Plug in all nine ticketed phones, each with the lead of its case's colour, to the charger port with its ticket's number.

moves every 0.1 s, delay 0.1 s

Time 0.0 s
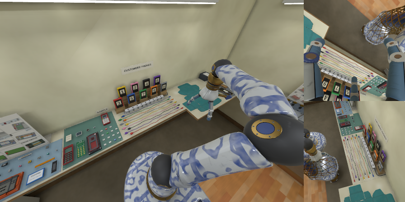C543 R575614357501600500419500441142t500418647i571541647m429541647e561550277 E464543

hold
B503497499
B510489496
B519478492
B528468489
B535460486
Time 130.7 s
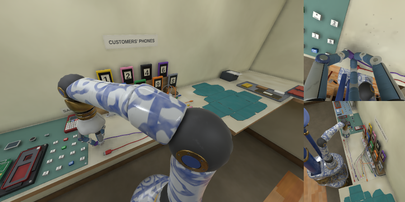C535 R443596317498600500595502531011t500477646i508503646m492503646e516537278 E474535

hold
hold
R508489503505499503500e519500504
R517478507511497505500
R525475514516490506500
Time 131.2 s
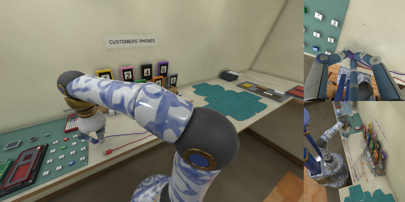C535 R445593318495600505595503532010t500477646i508502645m492502646e519537279 E474535

R527479521519483505500
R529482527520479503500
R529485531521478502500
R528488534522478500500e543514507
R528490535522479499500e541516507
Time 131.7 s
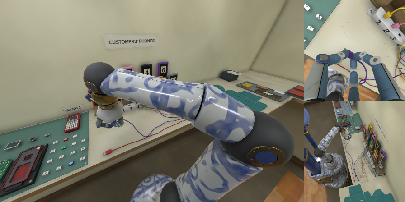C535 R459583331481592534579494560010t500477646i508502645m492502646e543541281 E474535

R527492537522480497500e538518506
R528493537523481495500e536519505
R527495538523481494500
R527496539523482493500
R527498540523483492500e532523504
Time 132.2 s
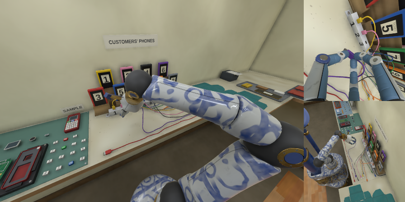C535 R473578351470575559552461576010t500477646i508502645m492502646e563550284 E474535

R527499540524484490500e531525505
R527501541524484489500e528525504
R526502541524485488500e525524503
R525504542524487486500e522523504
R524506541523488485500e518521505
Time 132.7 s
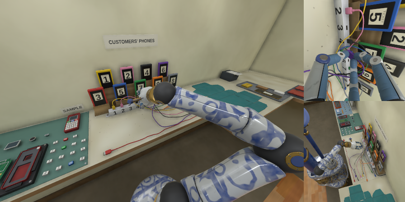C535 R487578373462552576520424562010t500477646i508502645m492502646e578563287 E474535

R522510541520487482500e514519509
R521514540516488480500e510515513
R513517531510492484500e505510513
R507517521506495489500
R503511510
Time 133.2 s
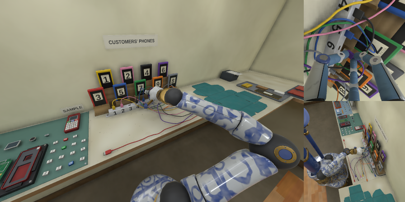C535 R496584392460542582484409539010t500477646i508502645m492502646e585572292 E474535

hold
hold
hold
hold
hold
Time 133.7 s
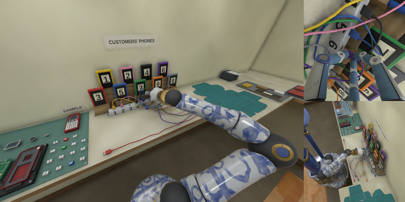C535 R496586393460542582481409537010t500477646i508502646m492502646e585573293 E474535

hold
hold
hold
hold
hold
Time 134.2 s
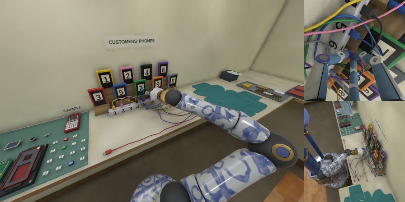C535 R496586393461542582481409537010t500477646i508502646m492502646e585572293 E474535

hold
hold
hold
hold
hold
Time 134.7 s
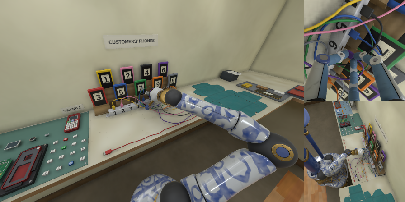C535 R496586393461542582481409537010t500477646i508502646m492502646e585572293 E474535

hold
R500501500
R499503500501500499500
R499504500
R500504500
